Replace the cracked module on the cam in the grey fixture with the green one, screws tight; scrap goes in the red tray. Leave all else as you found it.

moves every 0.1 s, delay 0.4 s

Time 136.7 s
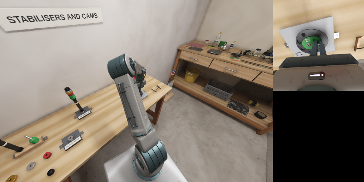C543 R506652412500600501587500550007e483548338

hold
hold
R501500499500500500510
R501500499500500500505
R501500500
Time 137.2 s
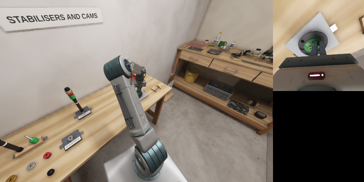C543 R506652412500600501598500519007e480550338

hold
R500500500500487500500
R500500500500464500500
R500500500501446500500
R500500500501440500500
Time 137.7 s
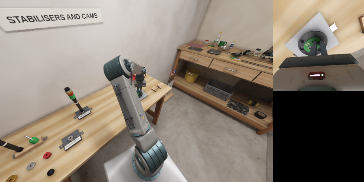C543 R506652411500600501598500519012e480550338

R499499500501439500500
R499500500501439500500
R500500500501439500500
R500500499500440500500
R500499500500440500500
